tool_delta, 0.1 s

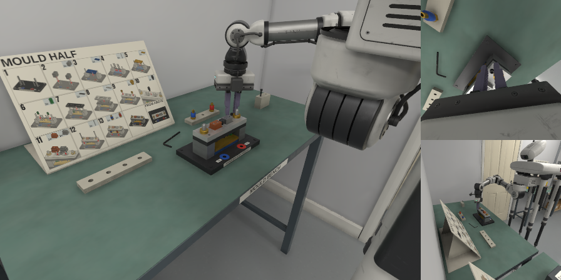R 77 320 731, -1 100 0, 99 1 14, 14. Base. Camera 418, 2 51 86, 100 -4 0

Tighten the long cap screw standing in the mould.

R499497499500500455509 B500500500
